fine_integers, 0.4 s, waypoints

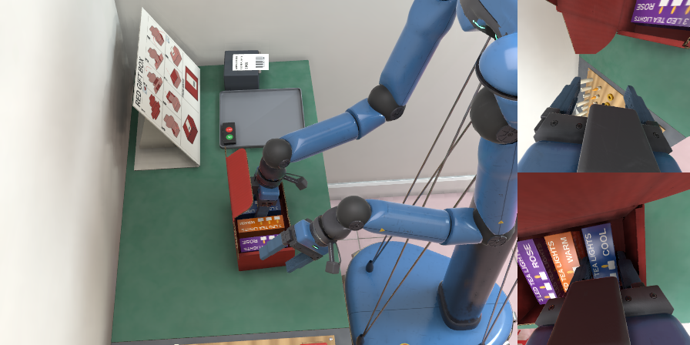R 530 -35 34, 24 2 -97, 7 -100 -1, 50. L 493 221 177, 74 5 -67, -67 -4 -75, 82. Base. Camera 549 1071 1529, -1 -64 -77, -100 5 -3
52957,-3480,3368,-31022,-1131,-3817,5008,49350,22052,17719,-17671,16593,-7359,8214,0,0,0

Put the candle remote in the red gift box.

52768,-3695,8053,-31024,-1135,-3815,5008,49362,22071,17724,-17670,16593,-7361,8215,1,11,-2
